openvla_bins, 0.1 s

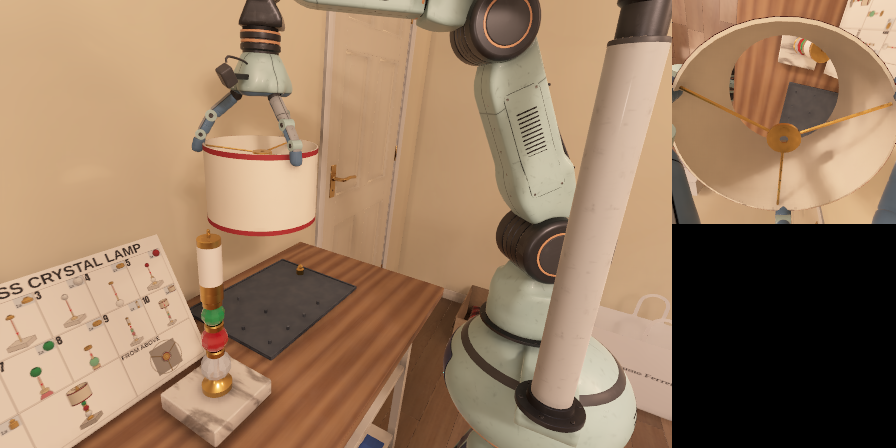R -122 -118 602, -6 93 36, -65 -31 69, 142, tips 0 -97 136, 86 50 135, -88 49 135. Base. Camera 612, 7 -93 -35

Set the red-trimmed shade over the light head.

113 135 122 129 115 123 255 128 128 128 128 128 128 128 128 128 128 128 128
